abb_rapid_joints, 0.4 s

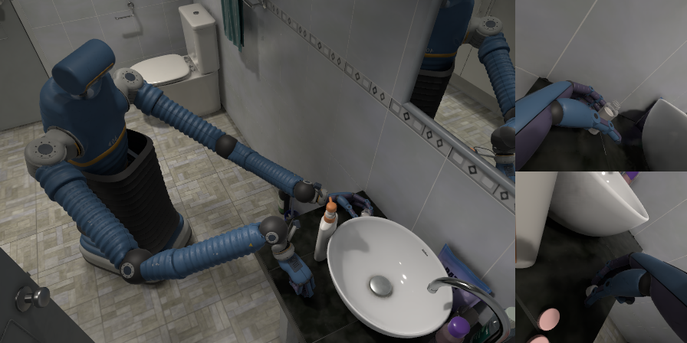R joints 80 24 -39 68 22 -90 47, 1033 -304 769, 0 1 -100, 88 -47 0, 24, tips 15 21 144, 24 60 142, 6 60 142, -9 31 70. L joints 73 5 -39 55 -26 -32 147, 1180 7 795, 78 -62 -8, -62 -79 0, 53, tips 15 -8 144, 23 -75 142, 6 -76 142, -10 -77 137. Torso joints 157. Camera 1136 -853 1867, -27 64 -72, 94 35 -3
T_ROB_R: MoveAbsJ [80.3,23.5,-38.8,68.2,21.9,-90.3,46.9], vmax, fine, tool0;
T_ROB_R: g_MoveTo 23.9;
T_ROB_R: Set_thumb [15.1,21.3,144.5];
T_ROB_R: Set_index [23.8,60.1,142.3];
T_ROB_R: Set_middle [6.0,60.3,142.1];
T_ROB_R: Set_ring [-8.7,31.5,70.4];
T_ROB_L: MoveAbsJ [72.8,5.0,-39.4,55.2,-25.7,-31.7,146.7], vmax, fine, tool0;
T_ROB_L: g_MoveTo 52.8;
T_ROB_L: Set_thumb [15.0,-8.1,143.9];
T_ROB_L: Set_index [23.1,-75.3,142.1];
T_ROB_L: Set_middle [6.1,-76.3,141.8];
T_ROB_L: Set_ring [-10.3,-77.5,137.5];
Set_torso [157.2];

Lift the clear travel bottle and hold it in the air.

T_ROB_R: MoveAbsJ [80.3,23.5,-38.8,68.1,21.9,-90.3,46.9], vmax, fine, tool0;
T_ROB_R: g_MoveTo 7.3;
T_ROB_R: Set_thumb [15.1,28.5,144.4];
T_ROB_R: Set_index [23.0,56.1,141.2];
T_ROB_R: Set_middle [6.1,57.0,141.0];
T_ROB_R: Set_ring [-8.7,32.0,68.4];
T_ROB_L: MoveAbsJ [76.4,0.0,-38.3,44.4,-31.7,-27.8,151.3], vmax, fine, tool0;
T_ROB_L: g_MoveTo 47.0;
T_ROB_L: Set_thumb [15.1,-14.4,145.0];
T_ROB_L: Set_index [23.1,-71.6,142.1];
T_ROB_L: Set_middle [6.1,-74.0,141.8];
T_ROB_L: Set_ring [-10.3,-72.8,137.5];
